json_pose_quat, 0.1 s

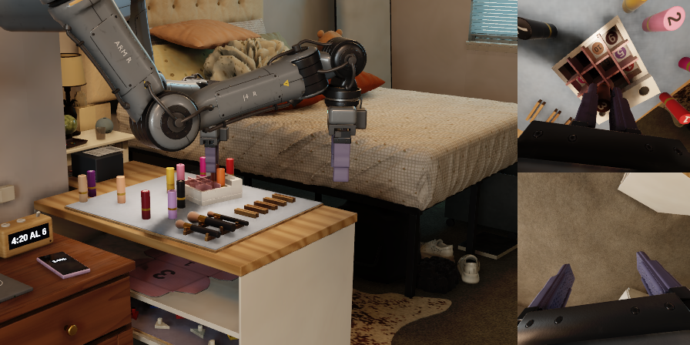R 500 7 1078, 0 0 -100, 0 100 0, 94. L 181 669 897, 0 0 -100, 9 100 0, 22. Base. Camera 423 -1424 1460, -5 96 -27, 100 5 0
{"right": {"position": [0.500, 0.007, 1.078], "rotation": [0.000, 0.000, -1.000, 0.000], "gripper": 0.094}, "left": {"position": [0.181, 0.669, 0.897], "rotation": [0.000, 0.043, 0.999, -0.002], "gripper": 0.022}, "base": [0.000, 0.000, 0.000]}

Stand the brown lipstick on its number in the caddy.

{"right": {"position": [0.501, 0.007, 1.078]}, "left": {"position": [0.181, 0.669, 0.891], "gripper": 0.037}}
